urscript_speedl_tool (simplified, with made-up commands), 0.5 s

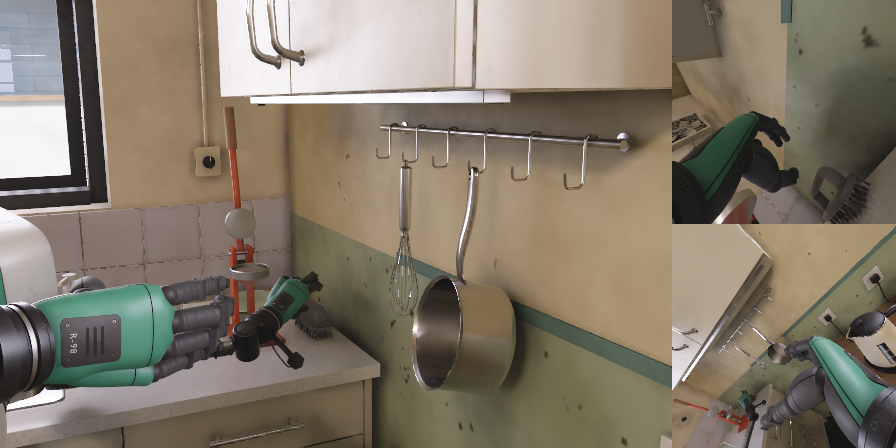R -162 160 558, -4 9 100, 100 5 3, 96, tips 15 -12 123, 21 106 124, 4 106 125, -13 107 122, -28 104 102. L -68 435 1436, 24 24 94, -54 84 -8, 42, tips 15 -18 124, 23 -76 126, 6 -75 125, -10 -40 66, -21 -39 60. Camera 1473, 0 18 98, 100 1 0

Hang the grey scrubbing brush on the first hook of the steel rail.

right: speedl(in_tool([0.000, 0.000, 0.000, 0.00, 0.00, 0.00]), a=5)
right: rq_move(0)
right: set_thumb([0.000, 0.000, 0.000])
right: set_index([0.000, 0.000, 0.000])
right: set_middle([0.000, 0.000, 0.000])
right: set_ring([0.000, 0.000, 0.000])
right: set_little([0.000, 0.000, 0.000])
left: speedl(in_tool([0.005, 0.036, 0.086, -0.19, 0.14, -0.18]), a=5)
left: rq_move(143)
left: set_thumb([0.000, 0.000, 0.000])
left: set_index([0.000, 0.000, 0.000])
left: set_middle([0.000, 0.000, 0.000])
left: set_ring([0.000, 0.000, 0.000])
left: set_little([0.000, 0.000, 0.000])
